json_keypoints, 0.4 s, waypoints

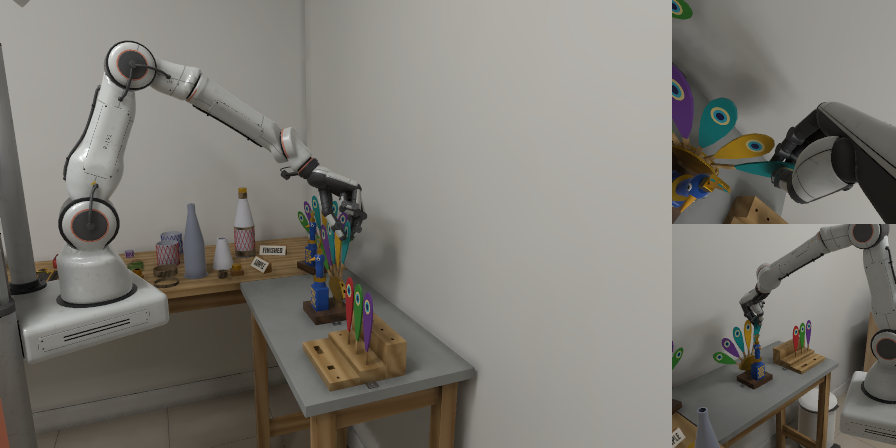R 644 -233 262, -9 -36 -93, 93 -35 5, 0, tips 21 56 176, 33 76 178, 9 76 177, -14 61 79, -31 60 72. Base. Camera -216 -1137 578, 66 72 -23, 74 -67 0
{"arm": {"points": [654.2, -189.9, 373.6, 634.2, -229.6, 261.7, 652.8, -236.7, 262.7], "thumb": [21.1, 56.1, 175.6], "index": [33.3, 76.2, 177.6], "middle": [9.4, 75.9, 177.3], "ring": [-14.2, 61.1, 79.4], "little": [-31.2, 59.8, 72.2]}, "base": [0.0, 0.0, 0.000]}

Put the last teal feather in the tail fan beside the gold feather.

{"arm": {"points": [653.3, -188.2, 365.1, 635.1, -227.6, 252.8, 653.9, -234.3, 253.9], "thumb": [23.0, 73.2, 169.1], "index": [31.4, 67.7, 174.4], "middle": [8.0, 68.2, 173.6], "ring": [-14.4, 61.5, 79.0], "little": [-30.6, 59.8, 72.3]}}
